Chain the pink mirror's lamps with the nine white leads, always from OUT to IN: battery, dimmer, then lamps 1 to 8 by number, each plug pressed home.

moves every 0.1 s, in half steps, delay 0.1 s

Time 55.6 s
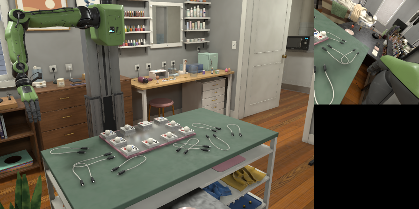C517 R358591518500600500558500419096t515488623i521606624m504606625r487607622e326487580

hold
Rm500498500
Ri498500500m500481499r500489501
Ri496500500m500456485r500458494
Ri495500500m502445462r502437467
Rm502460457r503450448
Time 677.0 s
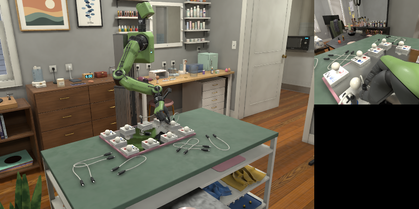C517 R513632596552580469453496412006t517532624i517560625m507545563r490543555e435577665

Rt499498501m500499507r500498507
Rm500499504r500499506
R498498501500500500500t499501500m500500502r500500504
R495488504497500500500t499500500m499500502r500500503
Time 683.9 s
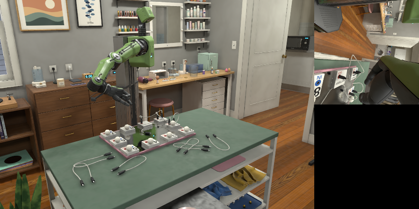C517 R455603595578557472529507595012t515528625i515566625m506543574r490540566e428548650

hold
hold
hold
B500500502
B500500507
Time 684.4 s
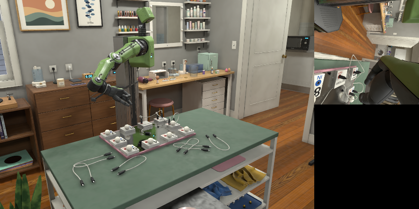C517 R456603596578557472529507595012t515528625i515566625m506543574r490540566e428548650

B500500516
B500500525
R504498499 B500500533
B500500541
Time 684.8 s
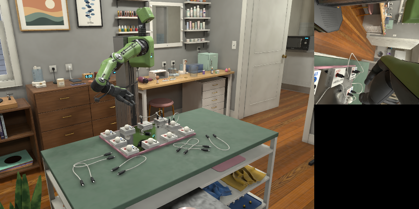C517 R462603596579556475525507596012t515528625i515566625m506543574r490540566e433548649

B500500548
R503500503 B500500555
B500500562
R501500502 B500500568
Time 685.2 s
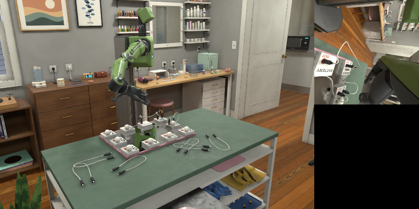C517 R486603598581556486512507599012t515528625i515566625m506543574r490540566e450548647

B500500573
R501500502 B500500577
B500500582
R501498502 B500500585
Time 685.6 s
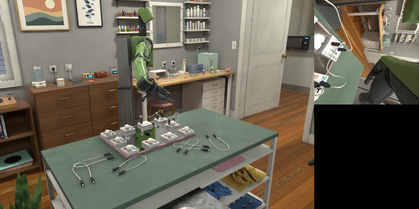C517 R521603607582557503492507599012t515528625i515566625m506543574r490540566e476548648

R501498502 B500500587
B500500587
B500500588
B500500588
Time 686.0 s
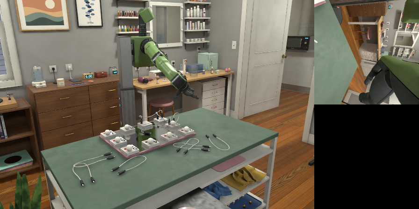C517 R560603628579557523468507594012t515528625i515566625m506543574r490540566e506548656

B500500588
B500500585
B500500582
B500500579
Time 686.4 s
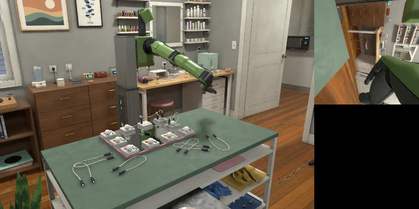C517 R593603658571557542446507584012t515528625i515566625m506543574r490540566e533548672

B500500575
B500500569
B500500562
B500500556
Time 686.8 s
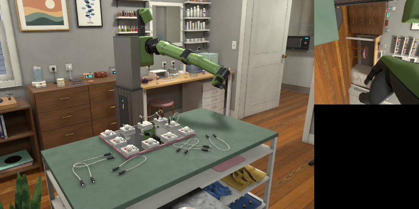C517 R614603690561557556429507570012t515528625i515566625m506543574r490540566e553548690

R497500497 B500500549
B500500541
B500500533
B500500525
